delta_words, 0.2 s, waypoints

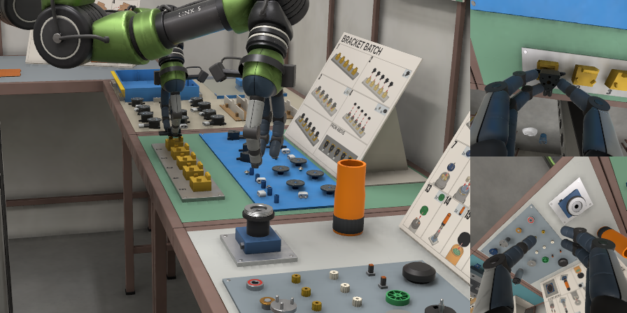R 45 318 1119, 0 100 0, 32 0 95, 38, tips 0 -28 145, 12 27 147, -12 27 147. L -138 446 1777, 0 100 5, 27 5 -96, 23, tips 0 22 145, 12 -24 147, -12 -13 146. Base. Camera 1311, 0 28 96, 100 -2 0

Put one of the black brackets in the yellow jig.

R right 0 open 1t500500500i500500500m500500500 L down 8 tipaway 0 close 15t500493498i500512496m500503499 B500500500
